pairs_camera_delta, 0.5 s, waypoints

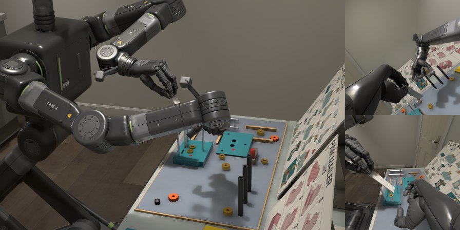R 71 45 1349, -42 57 70, 62 -38 68, 21, tips 17 22 106, 17 71 107, 6 44 73, -10 41 63, -21 39 58. L -7 -63 1401, 65 75 9, -62 47 63, 0, tips 15 -39 124, 24 -52 125, 6 -53 125, -10 -41 56, -21 -41 51. Base. Camera 821, -6 -89 -45

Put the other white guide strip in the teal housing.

R: position x=-53 y=-10 z=-57 rotation rx=-12.2 ry=+16.2 rz=-7.0 grip=-1 thumb thumb_x=+0 thumb_y=+1 thumb_z=+0 index index_x=+0 index_y=+0 index_z=+0 middle middle_x=+0 middle_y=+0 middle_z=+1 ring ring_x=+0 ring_y=+0 ring_z=+3 little little_x=+0 little_y=+0 little_z=+1 | L: position x=-19 y=-20 z=+24 rotation rx=+8.6 ry=-15.3 rz=+4.5 thumb thumb_x=+2 thumb_y=-19 thumb_z=-7 index index_x=-3 index_y=+10 index_z=-4 middle middle_x=-1 middle_y=+10 middle_z=-5 ring ring_x=+0 ring_y=-2 ring_z=-1 little little_x=+1 little_y=+0 little_z=+0 | base forward=+0 left=+0 turn_left=+0.0
